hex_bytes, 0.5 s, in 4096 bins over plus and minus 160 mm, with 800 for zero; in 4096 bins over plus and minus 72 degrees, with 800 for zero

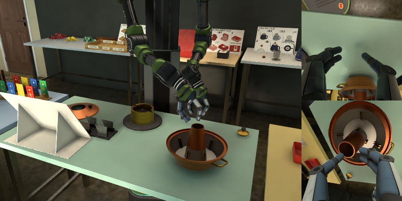R 181 528 1028, 27 94 -19, -75 33 57, 37, tips 0 -28 145, 12 26 147, -12 27 147. L 265 657 1348, -9 97 -21, 91 0 -41, 48, tips 0 33 146, 12 -32 146, -12 -32 147. Base. Camera 736, 0 40 92, 100 1 0

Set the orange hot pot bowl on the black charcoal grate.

8068C19EE7FB80D7FCD918008408008007B18008007A78008008008008008008009EA800800800800800800800800800800800800
